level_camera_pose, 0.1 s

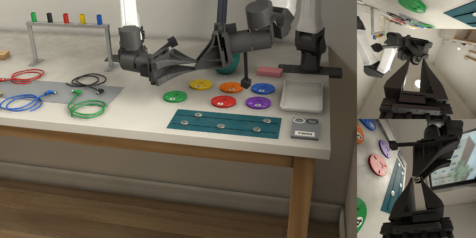R 23 455 1195, 87 1 -50, -2 -100 -5, 19. L 39 453 1190, -98 17 10, -9 7 -99, 30. Camera 570, -2 46 89, 100 4 0
R506614549587501450498400495019 L510613547402517510491507401030

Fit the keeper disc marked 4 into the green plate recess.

R506614549587502450499400494014 L510614548402517510491507401036
